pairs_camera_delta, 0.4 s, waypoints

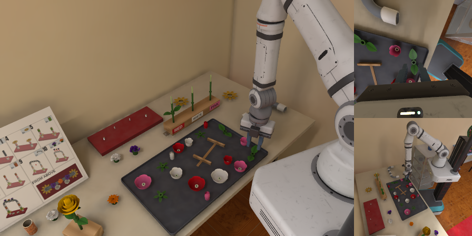R 292 101 1064, 5 77 64, 87 28 -40, 29. Base. Camera 1553, -6 -77 -63

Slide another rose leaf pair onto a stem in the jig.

position x=+4 y=+11 z=+6 rotation rx=+0.0 ry=+0.1 rz=-0.2 | base forward=+0 left=+0 turn_left=+0.0
